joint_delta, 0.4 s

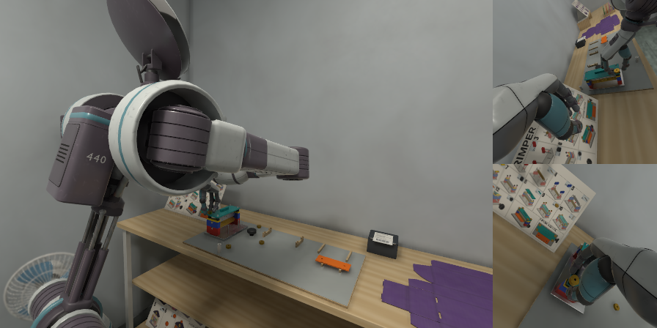R joints 98 2 -101 108 -139 88 -82, 522 279 140, -1 -2 -100, 98 22 -1, 30, tips 22 32 153, 34 83 155, 9 83 155. L joints 91 91 -75 98 118 -62 -50, 575 565 285, 0 0 -100, -64 77 0, 20, tips 21 -38 153, 30 -79 155, 6 -78 154. Torso joints 512. Camera -242 -659 550, 73 67 -14, 68 -73 4

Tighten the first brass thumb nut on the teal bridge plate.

R528581477516533197156501t500500500i500500500m500500500 L500500500499501500499501t500500500i500500500m500500500
